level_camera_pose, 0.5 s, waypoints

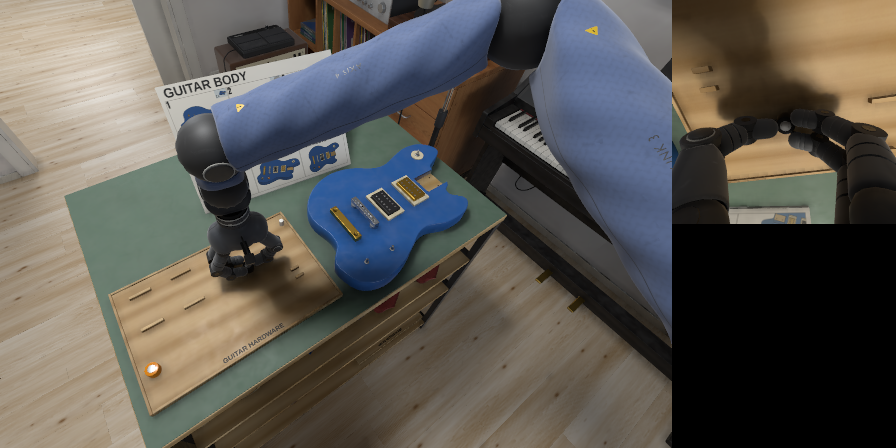R -157 677 376, 0 100 0, -92 0 -39, 13, tips 0 -19 158, 15 17 160, -15 16 160. Base. Camera 699, 4 81 59, 100 -5 0
R461669344500600500408500461013t500500500i500500500m500500500 B500500500

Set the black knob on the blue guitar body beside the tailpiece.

R461667344500600500408500461000t500505498i500496499m500496499
